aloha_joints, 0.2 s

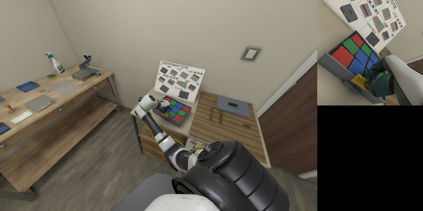R joints 20 11 90 -39 -103 58, 436 -429 91, -18 -20 -96, 23 -96 16, 0, tips 15 39 124, 24 53 126, 7 53 126, -10 42 56, -22 42 51. Torso joints 395. Base. Head -40 43. Camera 61 -57 661, 55 -46 -69, -64 -77 1
[0.357, 0.189, 1.563, -0.675, -1.795, 1.018, 0.00, 0.015, 0.039, 0.124, 0.024, 0.053, 0.126, 0.007, 0.053, 0.126, -0.010, 0.042, 0.056, -0.022, 0.042, 0.051, 0.395, 0.000, 0.000, 0.000, -0.690, 0.754]

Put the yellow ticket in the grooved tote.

[0.348, 0.188, 1.543, -0.672, -1.771, 1.040, 0.00, 0.016, 0.050, 0.120, 0.023, 0.049, 0.124, 0.006, 0.046, 0.122, -0.010, 0.043, 0.056, -0.021, 0.042, 0.051, 0.395, 0.000, 0.000, 0.000, -0.690, 0.754]
